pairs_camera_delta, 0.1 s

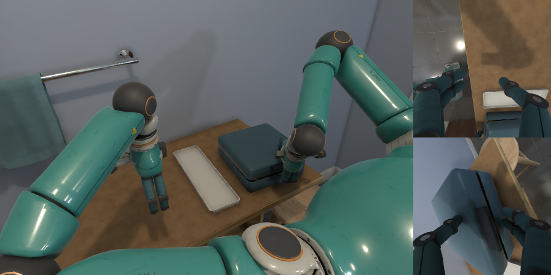R 231 80 813, 3 32 95, 4 95 -32, 68, tips 0 -44 146, 12 42 147, -12 42 147. L -119 127 599, 2 80 60, -40 -55 74, 60, tips 0 39 146, 12 -37 147, -12 -38 147. Camera 593, -5 -84 -54

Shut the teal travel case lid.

R: position x=+0 y=+3 z=+1 rotation rx=-0.9 ry=+0.1 rz=-0.2 grip=-15 thumb thumb_x=+0 thumb_y=+9 thumb_z=+0 index index_x=+0 index_y=+0 index_z=+0 middle middle_x=+0 middle_y=+0 middle_z=+0 | L: position x=+0 y=+0 z=+0 grip=+1 thumb thumb_x=+0 thumb_y=+0 thumb_z=+0 index index_x=+0 index_y=-1 index_z=+0 middle middle_x=+0 middle_y=+0 middle_z=+0
